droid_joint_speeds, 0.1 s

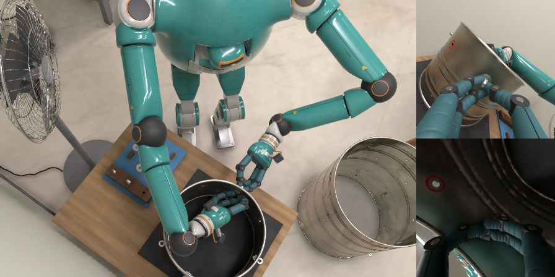R joints 87 19 -21 28 99 -107 118, 553 -4 129, -50 76 -43, -33 -62 -71, 5, tips 0 -11 129, 12 5 129, -12 16 131. L joints 84 55 -100 117 -54 -55 -103, 524 3 134, 74 -67 0, -51 -56 66, 0, tips 0 2 143, 12 -9 146, -12 -1 144. Torso joints 420. Base. Camera 782 -178 1253, -35 9 -93, 15 99 4

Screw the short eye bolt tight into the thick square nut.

[0.00, 0.00, 0.00, 0.01, 0.00, 0.00, 0.01, 1.00, 0.000, 0.000, 0.000, 0.000, 0.000, 0.000, 0.000, 0.000, 0.000, 0.33, -0.07, -0.41, -0.04, 0.01, -0.23, -1.72, 1.00, 0.000, 0.000, 0.000, 0.000, 0.000, 0.000, 0.000, 0.000, 0.000, 0.000, 0.000, 0.000, 0.00]
